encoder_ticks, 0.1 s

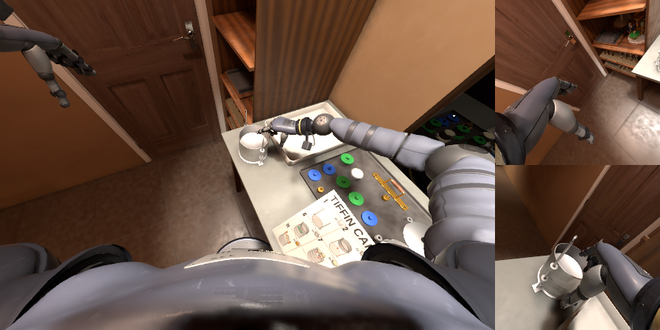R joints 63 46 -89 87 127 -24 -61, 565 -94 935, 11 36 -92, 42 83 38, 71, tips 15 -12 123, 15 104 124, 6 43 75, -10 40 66, -21 39 60. L joints 63 78 -30 112 78 -91 28, 480 401 1242, 0 0 -100, -100 0 0, 96, tips 15 12 123, 21 -106 124, 4 -106 125, -13 -107 122, -28 -104 102. Torso joints 789. Base. Camera 117 0 1484, 51 0 -86, 0 -100 0
2768,2567,1039,3035,3490,1775,1357,71,15,-12,123,15,104,124,6,43,75,-10,40,66,-21,39,60,2764,2932,1702,3328,2939,1016,2370,96,15,12,123,21,-106,124,4,-106,125,-13,-107,122,-28,-104,102,789,0,0,2048

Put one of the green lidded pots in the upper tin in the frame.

2781,2603,1028,3055,3483,1770,1369,49,15,5,124,15,92,125,6,44,74,-10,40,65,-21,39,60,2765,2932,1702,3329,2939,1016,2371,96,15,12,123,21,-106,124,4,-106,125,-13,-107,122,-28,-104,102,789,0,0,2048
